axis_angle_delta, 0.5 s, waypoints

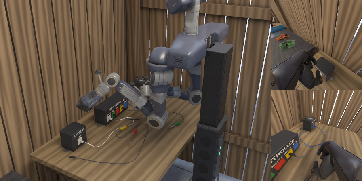R 398 -133 93, 47 0 -88, 1 -100 0, 11, tips 17 29 106, 17 66 108, 7 43 74, -10 40 66, -21 39 59. L 501 259 241, 43 -19 -88, -42 -91 0, 12, tips 18 -28 106, 18 -66 108, 6 -44 74, -9 -40 66, -21 -39 60. Base. Camera -475 1345 1048, 47 -77 -44, -86 -51 -1

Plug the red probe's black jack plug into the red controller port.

right position: 0.0 0.0 0.0; gripper: 1.1; thumb: 0.0 0.0 0.0; index: 0.0 0.0 0.0; middle: 0.0 0.0 0.0; ring: 0.0 0.0 0.0; little: 0.0 0.0 -0.1
left position: 0.0 0.0 0.0; rotation: 1.00 -0.02 -0.02 0.1; gripper: 1.2; thumb: 0.0 0.1 0.0; middle: 0.0 0.0 0.0; ring: 0.0 0.0 0.0; little: 0.0 0.0 0.0
base: 0.9 -7.2 0.0
